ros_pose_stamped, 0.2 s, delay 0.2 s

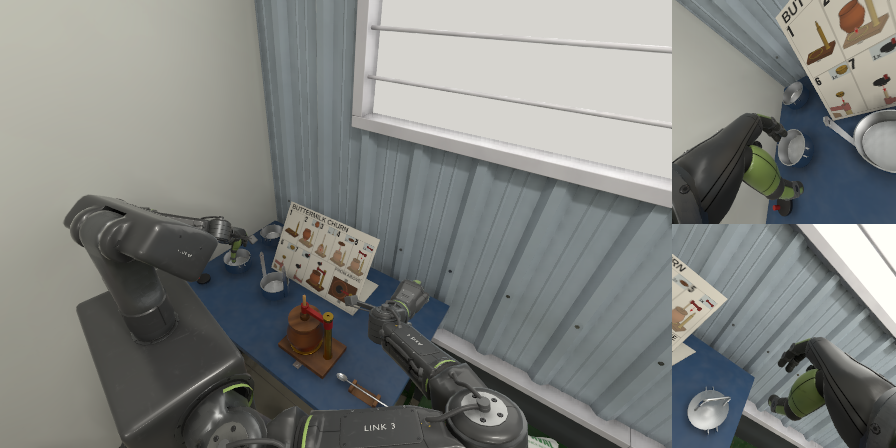R 563 -138 282, 51 8 -86, 83 21 51, 44, tips 15 17 124, 24 76 125, 6 76 125, -10 40 66, -21 39 60. L 379 487 173, -4 17 -98, -78 -62 -8, 72, tips 15 -3 124, 23 -90 125, 7 -90 126, -10 -40 66, -22 -39 60. Base. Camera 6 -424 961, 56 59 -58, 73 -68 2
right_pose: {position: {x: 0.5634, y: -0.1377, z: 0.2819}, orientation: {x: 0.599, y: 0.755, z: 0.195, w: 0.182}}
right_gripper: {position: 0.0441}
right_thumb: {thumb_x: 0.0153, thumb_y: 0.0169, thumb_z: 0.1239}
right_index: {index_x: 0.0240, index_y: 0.0761, index_z: 0.1251}
right_middle: {middle_x: 0.0059, middle_y: 0.0761, middle_z: 0.1250}
right_ring: {ring_x: -0.0097, ring_y: 0.0402, ring_z: 0.0658}
right_little: {little_x: -0.0214, little_y: 0.0390, little_z: 0.0597}
left_pose: {position: {x: 0.3786, y: 0.4873, z: 0.1731}, orientation: {x: -0.899, y: 0.429, z: 0.055, w: 0.069}}
left_gripper: {position: 0.0722}
left_thumb: {thumb_x: 0.0148, thumb_y: -0.0030, thumb_z: 0.1242}
left_index: {index_x: 0.0234, index_y: -0.0901, index_z: 0.1254}
left_middle: {middle_x: 0.0066, middle_y: -0.0903, middle_z: 0.1256}
left_ring: {ring_x: -0.0102, ring_y: -0.0404, ring_z: 0.0657}
left_little: {little_x: -0.0216, little_y: -0.0388, little_z: 0.0599}
base: {forward: 0.0000, left: 0.0000, turn_left: 0.000}

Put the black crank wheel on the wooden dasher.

right_pose: {position: {x: 0.5635, y: -0.1376, z: 0.2818}, orientation: {x: 0.599, y: 0.755, z: 0.195, w: 0.182}}
right_thumb: {thumb_x: 0.0146, thumb_y: 0.0166, thumb_z: 0.1239}
right_index: {index_x: 0.0237, index_y: 0.0765, index_z: 0.1250}
right_middle: {middle_x: 0.0059, middle_y: 0.0764, middle_z: 0.1247}
right_little: {little_x: -0.0213, little_y: 0.0390, little_z: 0.0598}
left_pose: {position: {x: 0.3437, y: 0.5253, z: 0.1440}, orientation: {x: -0.956, y: 0.288, z: 0.038, w: 0.044}}
left_thumb: {thumb_x: 0.0149, thumb_y: -0.0031, thumb_z: 0.1243}
left_index: {index_x: 0.0234, index_y: -0.0903, index_z: 0.1254}
left_middle: {middle_x: 0.0065, middle_y: -0.0905, middle_z: 0.1256}
left_ring: {ring_x: -0.0103, ring_y: -0.0404, ring_z: 0.0656}
left_little: {little_x: -0.0211, little_y: -0.0393, little_z: 0.0597}
